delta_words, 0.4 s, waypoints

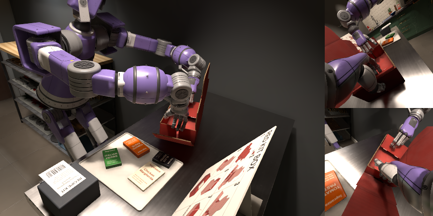R 65 485 648, -14 95 -27, 34 30 89, 0, tips 64 95 80, 23 80 104, 4 84 111, -13 79 105. L 137 494 887, -5 99 -15, 28 15 95, 34, tips 16 -24 124, 23 -73 125, 6 -73 124, -10 -40 63. Base. Camera 558, 3 50 86, 100 -5 0

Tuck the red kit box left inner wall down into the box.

R left 3 down 13 near 3 tipnear 2 tipleft 2t500501499i500502502r498503502 L right 4 down 7 away 5 tipaway 8 tipright 2 close 10t500494499i500504501m500503500r500500500 B500500500
